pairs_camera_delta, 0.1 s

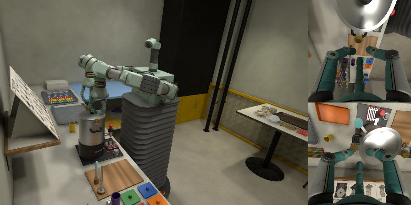R -411 -20 1210, -12 93 35, 17 37 -91, 36, tips 0 -26 146, 22 13 147, -22 13 147. L -306 53 1057, -12 93 35, 32 -30 90, 26, tips 0 26 145, 16 -9 144, -16 -9 144. Base. Camera 1573, 12 -93 -35

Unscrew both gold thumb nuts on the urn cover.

R: position x=+0 y=+0 z=+0 rotation rx=+0.1 ry=+0.0 rz=+0.0 grip=+1 thumb thumb_x=+0 thumb_y=+0 thumb_z=+0 index index_x=+0 index_y=+0 index_z=+0 middle middle_x=+0 middle_y=+0 middle_z=+0 | L: position x=+0 y=+0 z=+0 grip=-26 thumb thumb_x=+0 thumb_y=-17 thumb_z=-7 index index_x=-17 index_y=+9 index_z=-10 middle middle_x=+17 middle_y=+9 middle_z=-10 | base forward=+0 left=+0 turn_left=+0.0
